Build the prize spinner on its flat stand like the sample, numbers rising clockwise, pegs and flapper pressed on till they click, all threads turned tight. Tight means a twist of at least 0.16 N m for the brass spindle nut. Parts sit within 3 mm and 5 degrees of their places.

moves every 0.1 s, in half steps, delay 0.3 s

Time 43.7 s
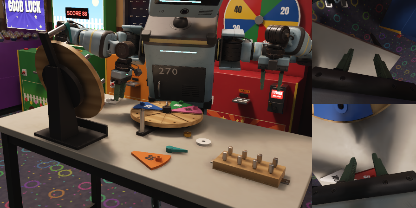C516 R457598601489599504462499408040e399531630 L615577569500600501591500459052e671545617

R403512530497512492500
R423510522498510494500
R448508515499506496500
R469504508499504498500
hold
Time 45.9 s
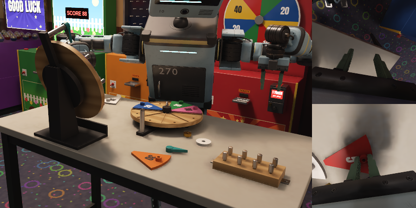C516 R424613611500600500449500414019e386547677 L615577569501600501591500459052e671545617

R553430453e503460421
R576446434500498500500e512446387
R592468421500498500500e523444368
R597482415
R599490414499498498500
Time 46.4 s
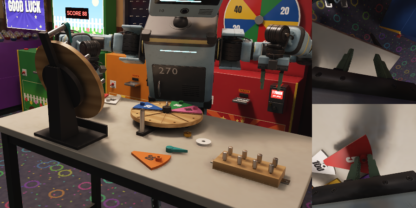C516 R430600606501600500450501414019e386543669 L615576570501600501591500459052e671545617

R599496414
R599498414499498498500e573480381
R599498414e580478393
R599498414500498500500
R596498413
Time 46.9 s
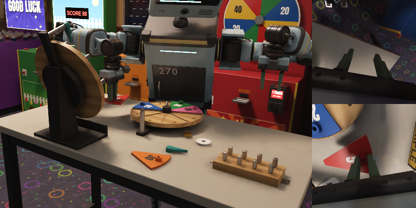C516 R458595581500600501451501413019e398532632 L615577569501600501591500459052e671545617

R596498413497498499500
R589500420
R577504431499498498500
R550514453499498498500
R526522474
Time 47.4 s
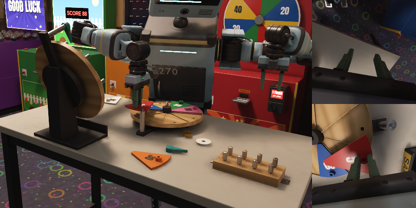C516 R485594557500600501453501412019e423529605 L615577569501600501591500459052e671545617

R508516487
hold
hold
hold
hold
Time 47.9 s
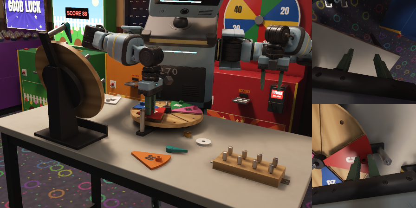C516 R495597548501600501453501412019e437532596 L615577569501600501591500459052e671545617

hold
R498500501
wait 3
R499506503494500506500
R499512506489500509500e503488501
R501514504492500505500e503492501
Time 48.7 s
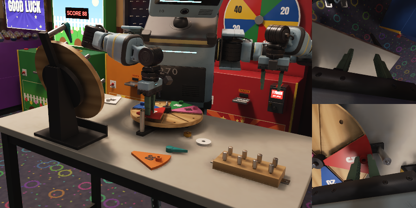C516 R494597548501600501453501412019e436532596 L615577569501600501591500459052e671545617

R501512502
R499512503502500499500
R502504503503500498500
R503504505
R503502505502500499500
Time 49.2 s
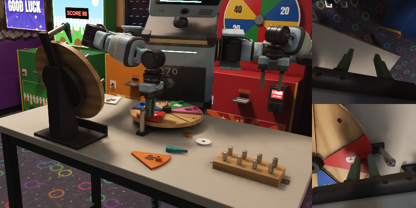C516 R494600549496600496453494412019e437531597 L615577569501600501591500459052e671545617

R502504503503500498500
R500506500505500497500
R499508498505500497500
hold
hold
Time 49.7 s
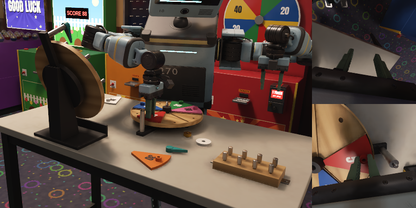C516 R495601550498600498453497412019e437532596 L615577569501600501591500459052e671545617

R499502498
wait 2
R500502500501500502515 L495500492500512500488
L487500484499528498500
L481500474498546497500
R497500499 L473500465498560497500
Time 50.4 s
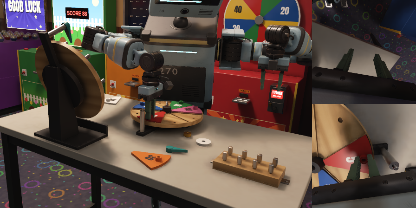C516 R495602550500600501453500412019e436534596 L615577569501600501591500458052e671545617

R497480499 L469500460499570496500
R491458504500500500512 L467500457499576496500e472504449
R463446517 L467500457498578494500e472500454
R432446530 L465500458498578494500
R406456540499500498500 L465500458498578494500
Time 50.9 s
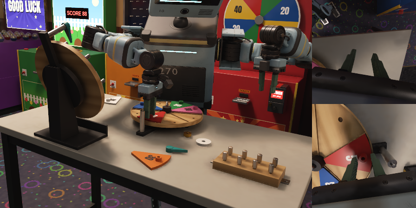C516 R494599550499600501453501412040e437533596 L608577561503600499557497418040e666547606

R393470548 L465500458500576493500e470488462
R387478550 L465500458502576492500e469478463
R387480550 L467498457502576492500e467478464
R387480550 L471500464503568493500e471486471
R387480550 L478500469501556494500
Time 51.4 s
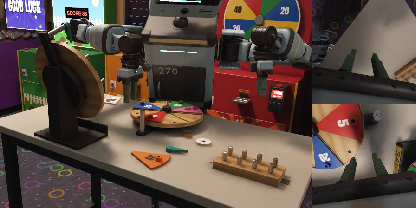C516 R472587560500600500453500412041e418527609 L599577549507600495486496401040e657546594

R387480550 L483500478499538496500
R390482551e449510593 L490500488501524497500e491492494
R398482545 L497500495
R414484540
R438488529 L500500500
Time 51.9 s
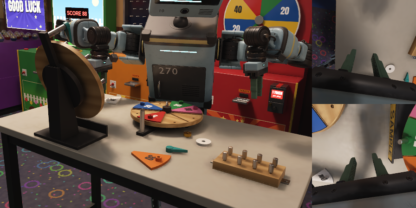C516 R444583572501600500453500411041e398529633 L593577541510599493441500420040e649543586

R460494516
R480496506
R494498502
hold
hold
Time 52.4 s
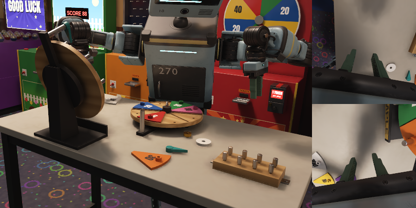C516 R423579582501600500453500411041e390532650 L592577540510599493437500422040e649542586

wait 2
B500502496
B500506490
B500512483
B500517476
B500521469
